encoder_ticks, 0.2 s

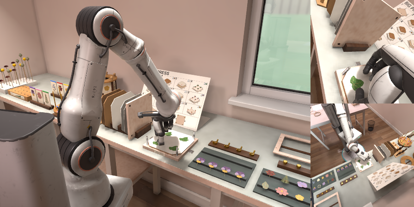R joints 29 12 131 62 37 -125, 520 -115 41, 2 1 -100, 91 41 3, 26, tips 23 33 155, 24 100 156, 9 62 106, -14 57 94, -30 55 85. Torso joints 477. Base. Camera -459 -382 664, 88 25 -39, 26 -96 -2
2382,2189,3540,2755,2467,631,26,23,33,155,24,100,156,9,62,106,-14,57,94,-30,55,85,477,0,0,2048

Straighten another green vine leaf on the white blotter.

2384,2197,3541,2769,2464,615,26,23,33,155,24,100,156,9,62,106,-14,57,94,-30,55,85,477,0,0,2048
